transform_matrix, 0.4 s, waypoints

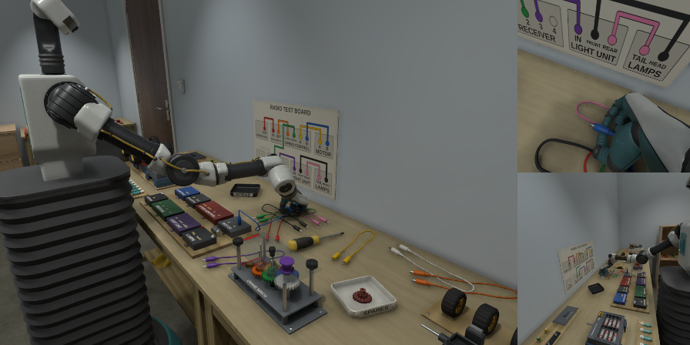R 652 -314 -4, -1 41 -91, 100 2 0, 3, tips 18 32 106, 19 57 108, 7 43 74, -10 40 66, -21 39 60. Base. Camera -92 -1241 533, 53 79 -31, 83 -56 -3
matrix: -0.018 1.000 -0.010 0.652 0.912 0.021 0.409 -0.314 0.409 -0.001 -0.912 -0.004; gripper: 0.003; thumb: 0.018 0.032 0.106; index: 0.019 0.057 0.108; middle: 0.007 0.043 0.074; ring: -0.010 0.040 0.066; little: -0.021 0.039 0.060
base: 0.000 0.000 0.000

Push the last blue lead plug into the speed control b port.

matrix: -0.018 1.000 -0.009 0.651 0.912 0.020 0.410 -0.314 0.410 -0.001 -0.912 -0.007; gripper: 0.001; thumb: 0.021 0.058 0.090; index: 0.024 0.035 0.090; middle: 0.007 0.043 0.069; ring: -0.010 0.040 0.061; little: -0.020 0.040 0.055
base: 0.000 0.001 0.000
